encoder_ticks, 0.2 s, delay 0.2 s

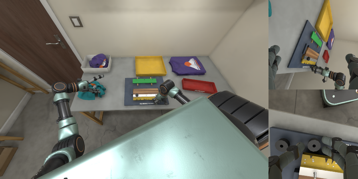R joints -20 34 114 32 -91 -68, 321 -361 840, 0 0 -100, 16 99 0, 34, tips 0 -26 145, 12 25 147, -12 25 147. L joints 23 0 82 58 -88 109, 577 38 1009, 17 -85 -50, 10 -49 86, 126, tips 0 75 145, 12 -74 147, -12 -74 147. Torso joints 806. Base. Camera 116 -30 1554, 48 -22 -85, -42 -91 0
1824,2437,3349,2411,1016,1279,34,0,-26,145,12,25,147,-12,25,147,2312,2047,2984,2707,1044,3286,126,0,75,145,12,-74,147,-12,-74,147,806,0,0,2048

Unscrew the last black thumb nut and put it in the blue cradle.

1859,2444,3402,2428,938,1526,34,0,-26,146,12,25,147,-12,26,147,2312,2048,2983,2708,1044,3286,126,0,75,145,12,-74,147,-12,-74,147,806,0,0,2048
